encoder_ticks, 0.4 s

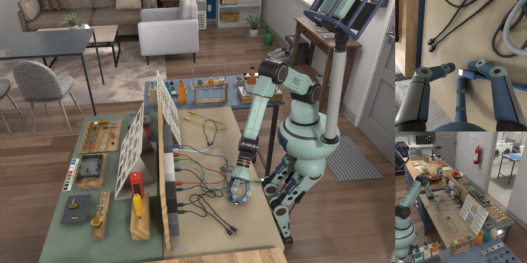R joints -38 45 106 140 24 16, 443 466 880, 33 65 -69, -31 -61 -73, 30, tips 0 -21 146, 22 11 146, -21 11 146. Torso joints 293. Base. Camera 707 1479 1965, -8 -82 -57, -99 11 -2
1615,2555,3256,3645,2321,2231,30,0,-21,146,22,11,146,-21,11,146,293,0,0,2048

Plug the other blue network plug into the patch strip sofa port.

1615,2556,3255,3646,2321,2231,29,0,-22,147,18,12,146,-20,12,147,293,0,0,2048
